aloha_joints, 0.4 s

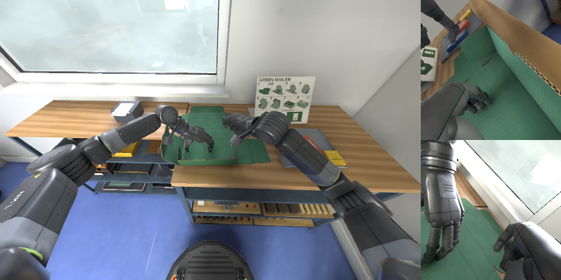R joints 52 33 -44 115 35 -70 27, 537 -79 109, 28 13 -95, 82 48 31, 36, tips 15 11 112, 15 82 113, 6 43 75, -10 41 66, -21 39 60. L joints 74 30 -74 80 96 -63 -49, 528 53 16, 6 -1 -100, 0 100 -1, 90, tips 16 7 124, 21 -98 125, 4 -98 124, -12 -99 122, -28 -99 105. Torso joints 232. Base. Head 0 42. Camera 122 -1 519, 68 0 -73, 0 -100 0
[1.297, 0.525, -1.290, 1.404, 1.679, -1.092, -0.862, 0.94, 0.016, 0.007, 0.124, 0.021, -0.098, 0.125, 0.004, -0.098, 0.124, -0.012, -0.099, 0.122, -0.028, -0.099, 0.105, 0.913, 0.578, -0.767, 2.002, 0.619, -1.223, 0.465, 0.38, 0.015, 0.011, 0.112, 0.015, 0.082, 0.113, 0.006, 0.043, 0.075, -0.010, 0.041, 0.066, -0.021, 0.039, 0.060, 0.232, 0.000, 0.000, 0.000, 0.002, 0.727]

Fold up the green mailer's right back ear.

[1.273, 0.527, -1.293, 1.391, 1.681, -1.079, -0.887, 0.91, 0.015, 0.003, 0.124, 0.021, -0.098, 0.125, 0.004, -0.099, 0.125, -0.012, -0.099, 0.122, -0.028, -0.099, 0.106, 1.023, 0.616, -0.773, 1.634, 1.125, -1.036, -0.120, 0.38, 0.015, 0.012, 0.112, 0.015, 0.082, 0.113, 0.005, 0.043, 0.074, -0.010, 0.041, 0.066, -0.021, 0.038, 0.060, 0.231, 0.000, 0.000, 0.000, 0.003, 0.727]
